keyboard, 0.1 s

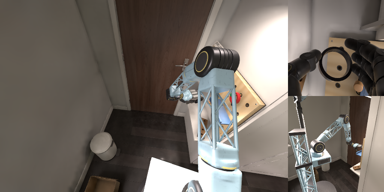R 472 722 651, 92 36 17, 37 -93 -1, 62, tips 0 -42 177, 30 25 178, 0 42 178, -30 45 180. Base. Camera 939, 0 73 69, 100 0 0

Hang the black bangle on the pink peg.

> a6 r14 s1 k5 q4 l1 x15
